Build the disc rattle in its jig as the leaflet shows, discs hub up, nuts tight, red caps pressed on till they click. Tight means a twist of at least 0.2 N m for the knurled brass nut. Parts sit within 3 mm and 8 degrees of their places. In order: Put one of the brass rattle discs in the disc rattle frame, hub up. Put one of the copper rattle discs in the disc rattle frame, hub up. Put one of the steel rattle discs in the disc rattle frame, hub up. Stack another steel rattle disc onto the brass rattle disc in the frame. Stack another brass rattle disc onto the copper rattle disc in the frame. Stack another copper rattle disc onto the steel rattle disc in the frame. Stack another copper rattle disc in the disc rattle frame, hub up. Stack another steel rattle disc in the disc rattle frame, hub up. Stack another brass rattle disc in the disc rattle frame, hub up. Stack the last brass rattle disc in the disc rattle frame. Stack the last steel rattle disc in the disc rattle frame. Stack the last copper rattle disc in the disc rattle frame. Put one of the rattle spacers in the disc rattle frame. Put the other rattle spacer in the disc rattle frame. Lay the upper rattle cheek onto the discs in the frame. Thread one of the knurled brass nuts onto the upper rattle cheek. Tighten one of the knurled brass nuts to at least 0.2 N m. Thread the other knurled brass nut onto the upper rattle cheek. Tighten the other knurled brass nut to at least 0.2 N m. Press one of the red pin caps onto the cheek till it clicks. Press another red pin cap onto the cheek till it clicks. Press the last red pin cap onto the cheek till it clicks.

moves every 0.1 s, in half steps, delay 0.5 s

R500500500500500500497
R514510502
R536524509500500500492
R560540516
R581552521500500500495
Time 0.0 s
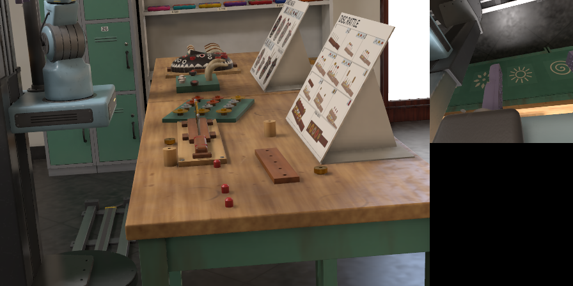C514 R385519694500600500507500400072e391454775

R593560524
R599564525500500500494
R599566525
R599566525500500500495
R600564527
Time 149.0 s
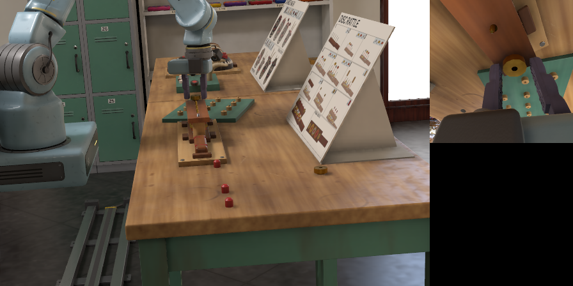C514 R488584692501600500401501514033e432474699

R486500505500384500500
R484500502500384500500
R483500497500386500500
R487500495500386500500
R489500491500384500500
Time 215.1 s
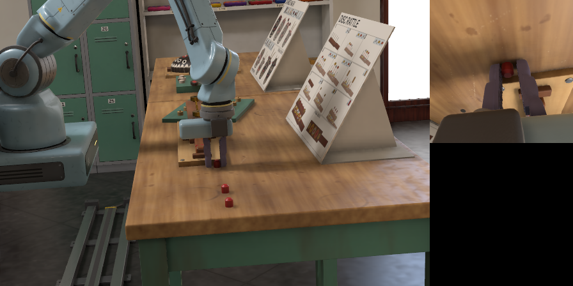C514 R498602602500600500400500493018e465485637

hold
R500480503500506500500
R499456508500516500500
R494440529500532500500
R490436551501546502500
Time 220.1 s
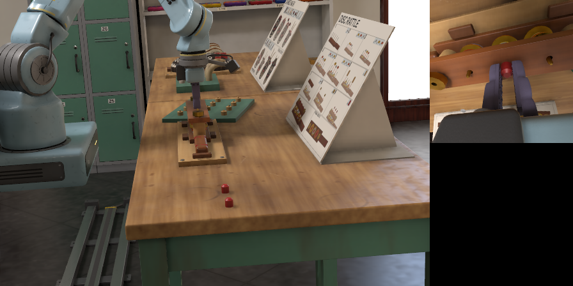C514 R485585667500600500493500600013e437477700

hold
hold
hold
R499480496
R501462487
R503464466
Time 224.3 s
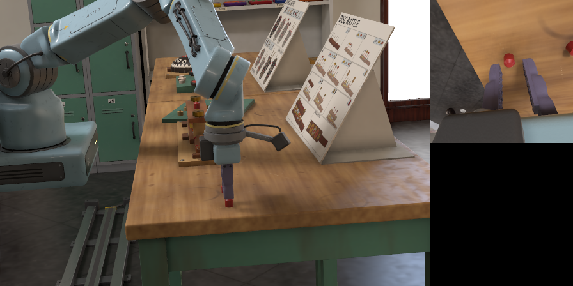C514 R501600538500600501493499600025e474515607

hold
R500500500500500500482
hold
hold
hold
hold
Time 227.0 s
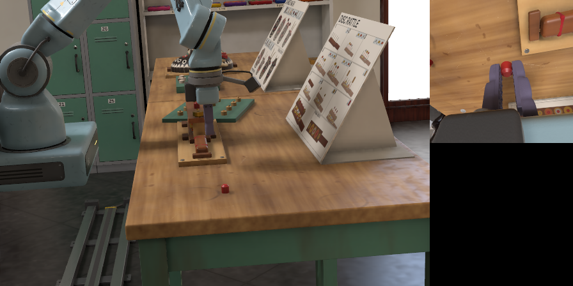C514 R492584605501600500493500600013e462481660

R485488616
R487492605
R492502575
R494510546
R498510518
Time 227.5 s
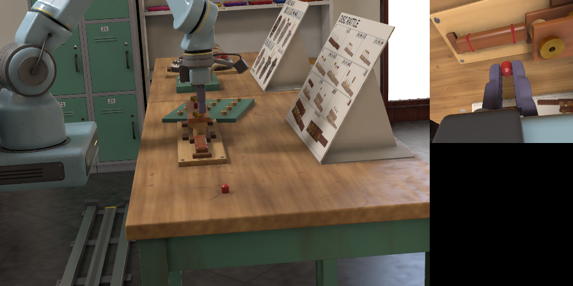C514 R489580634500600500493500600013e450475678

hold
hold
R500500500
R500502500
R500510500
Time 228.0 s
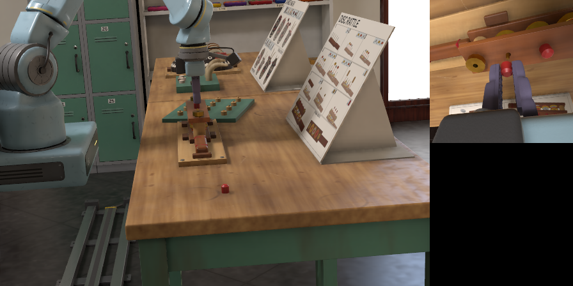C514 R486580655500600500493500600013e439474693

R499518498
R500518500
R500514500
R500508500
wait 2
R500504500
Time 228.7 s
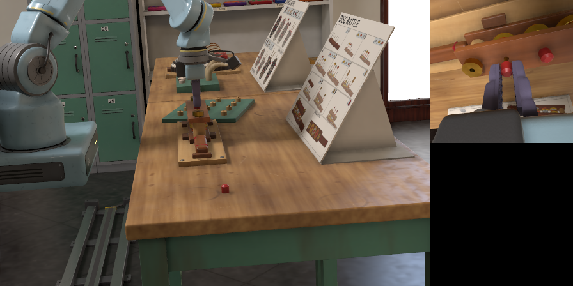C514 R486582655500600500493500600013e441475693

R500510500
R500512500
R500514500
hold
hold
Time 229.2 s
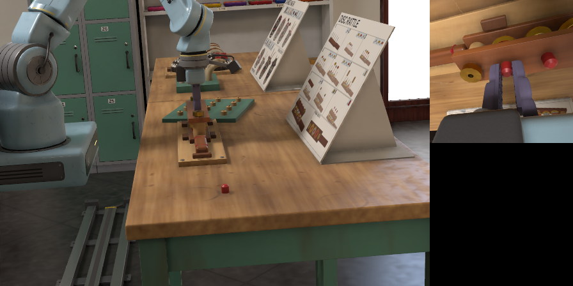C514 R486584655500600500493500600013e442476693

hold
R500504500
R500498500
R500496500
hold
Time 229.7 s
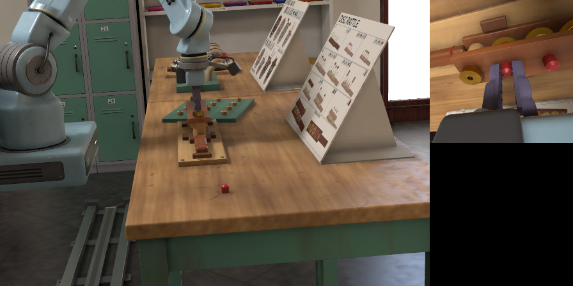C514 R486585655500600500493500600013e442476693

hold
R500500500
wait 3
R500500500500500500510
R500500500500500500509
hold
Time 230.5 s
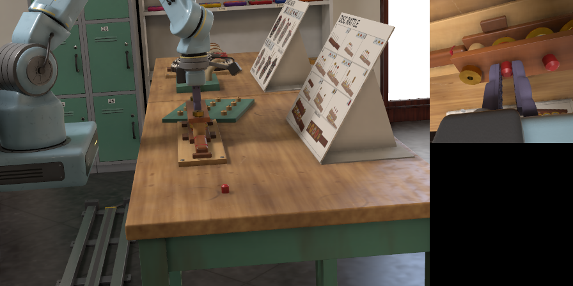C514 R486585655500600500493500600013e442476693

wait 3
R500480497
R502464489
R502466469
R508478445
R511492416
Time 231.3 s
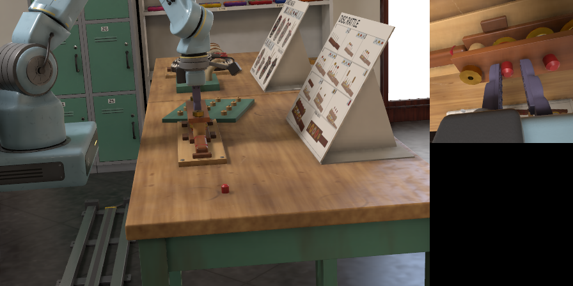C514 R486585655500600500493500600022e442476693

R513502390
R516510378
R515512379
R516514381
R516514381
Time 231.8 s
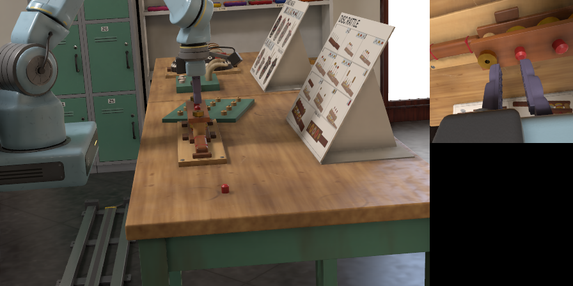C514 R487578646500600500493500600022e443473686

R515512379
R514512382
R516514381
R516514381
R515514379
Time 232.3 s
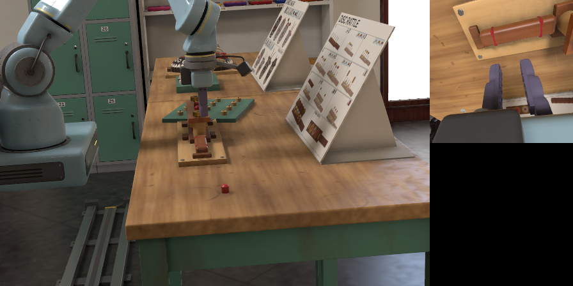C514 R491581614500600500493500600022e459479665

R515514384
R514516389
R513518407
R508522438
R505526469
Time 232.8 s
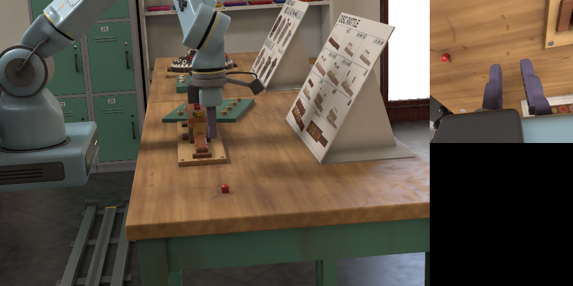C514 R495584581500600500493500600022e469489641

R503518490
hold
hold
R503522500
R506544498
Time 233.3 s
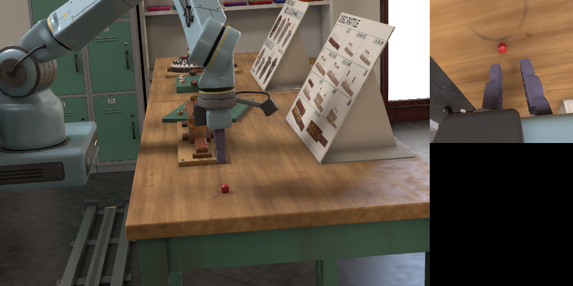C514 R498590558500600500493500600022e473500624

R504548499
R502538503500498500496
R500524507
R499512506
R501504504
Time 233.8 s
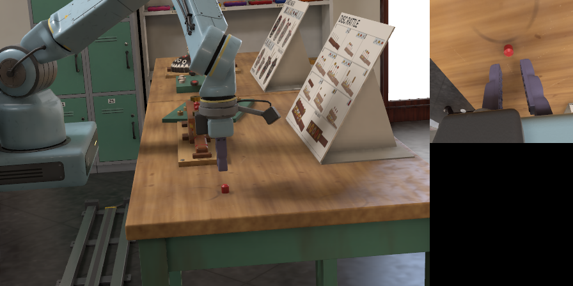C514 R499595557500600500493500600022e475503623

hold
hold
R497500500500500500482
hold
R500500500
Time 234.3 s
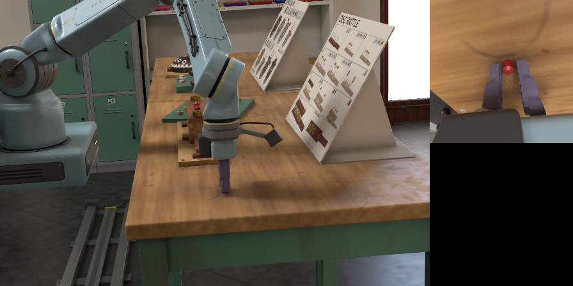C514 R499602558500600500492500600018e476506622

hold
hold
hold
hold
hold
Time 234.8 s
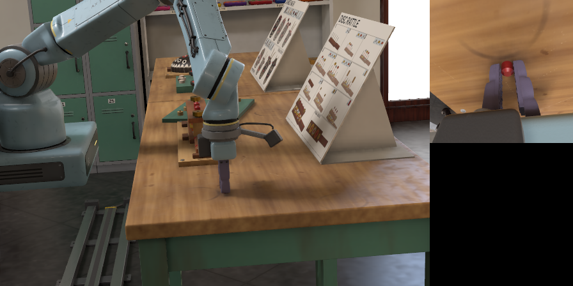C514 R499602558500600500492500600013e476506622

R500484503
R499468513
R495460541
R491462570
R488466597
R487472613
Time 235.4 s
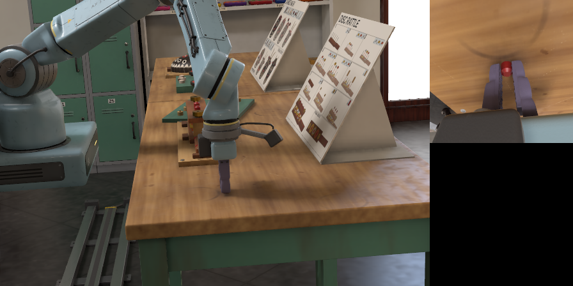C514 R499602558500600500492500600012e476506622

R485474616
R485476616
R486476618
R487476620
R485478616
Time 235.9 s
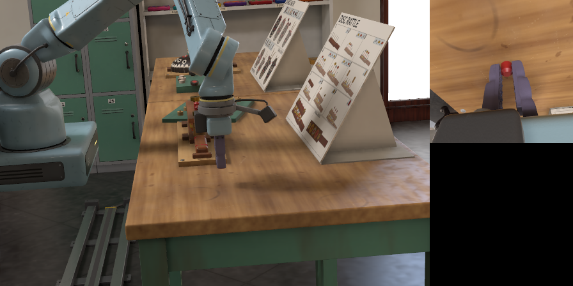C514 R497592575501600500492500600012e472493640

R486478618
R486476618
R486476618
R485478616
R486478615
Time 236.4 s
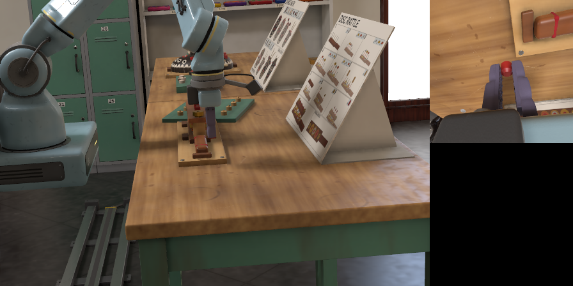C514 R493585607500600500492500600012e461481664

R485476616
R486476618
R486482618
R486488611
R488498594
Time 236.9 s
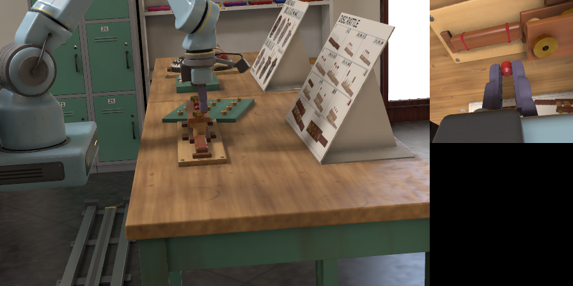C514 R489580636500600500492500600012e448475681

R492508575
R495524548
R496532525
R499524508
hold
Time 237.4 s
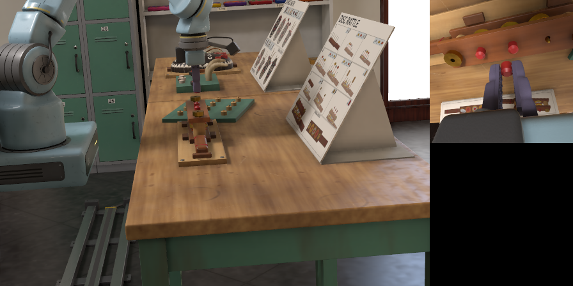C514 R485574670500600500492500600012e428473701

R500500500
hold
hold
R503508500
R504514499
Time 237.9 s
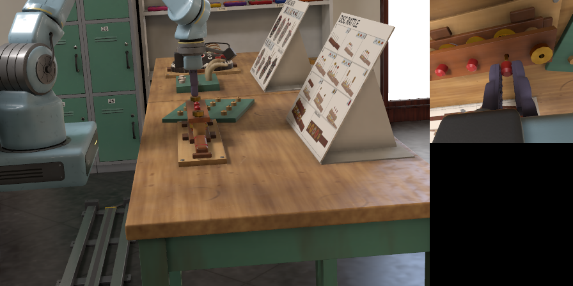C514 R484580679500600500492500600012e428476706

R504516499
R500514500
hold
hold
hold
R502506499
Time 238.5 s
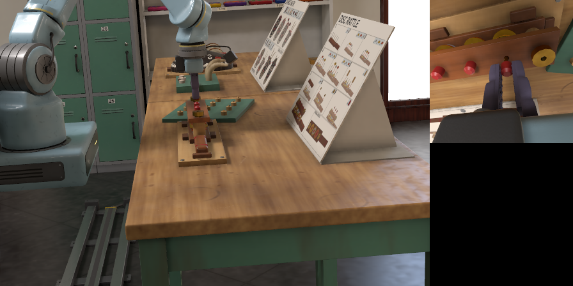C514 R484582679500600500492500600012e430477706

R502510499
R501512502
R501510502500502500500
R501512502
hold
hold
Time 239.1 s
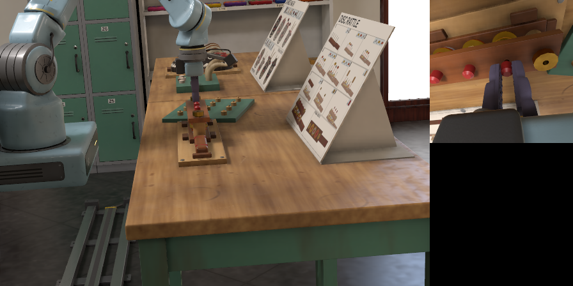C514 R484583679500600500492500600012e430478707

R503502500
R503496500
hold
R500496500
hold
hold
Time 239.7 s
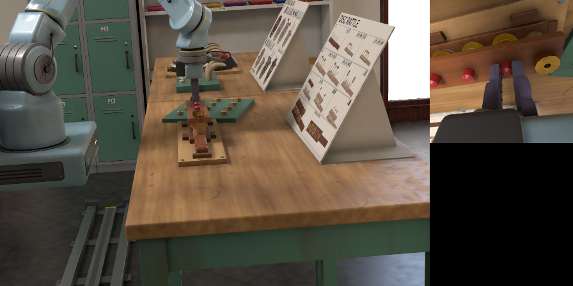C514 R484584679500600500493500600012e431478707

R500500500
hold
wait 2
R500500500
hold
hold
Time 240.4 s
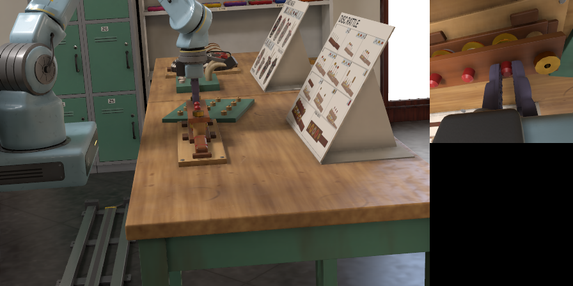C514 R484584679500600500493500600012e431478707

hold
R500500500500500500510
R500500500500500500509
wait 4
R502472499
R505440497500500500503
R513414498
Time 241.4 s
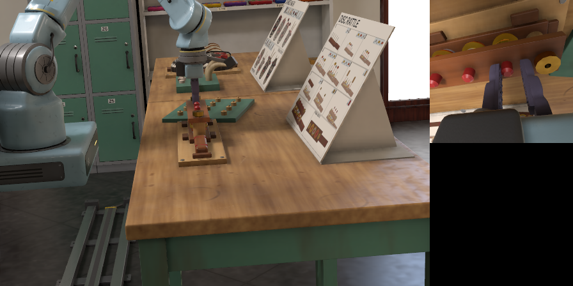C514 R484584679500600500493500600022e431478707

R526400501500500500518
R542396504
R555402505498500501519
R556422507
R546444506
R527470503
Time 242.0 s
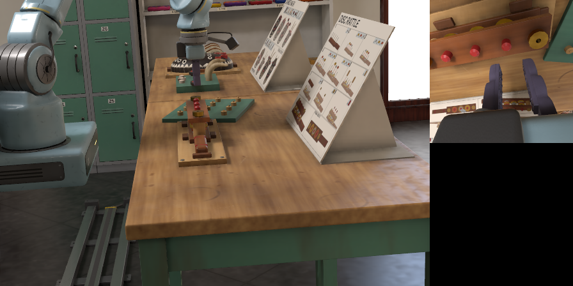C514 R487570679500600500493500600027e425474704

R510492500
hold
hold
hold
hold
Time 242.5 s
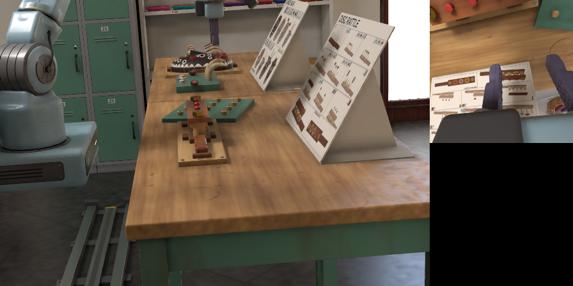C514 R499549680500600500493500600050e424470699

hold
hold
hold
hold
hold
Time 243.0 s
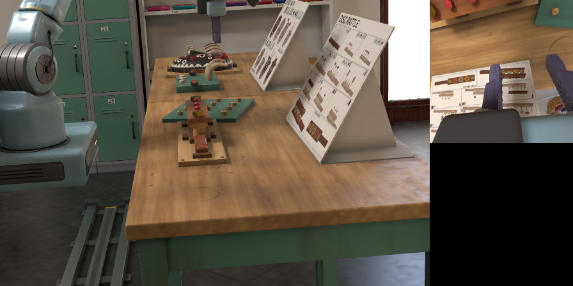C514 R499549680500600499493501600050e425471699

hold
hold
hold
hold
hold
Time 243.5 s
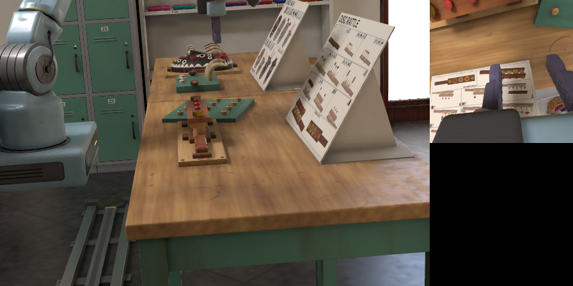C514 R499549680500600499493501600050e425471699

done
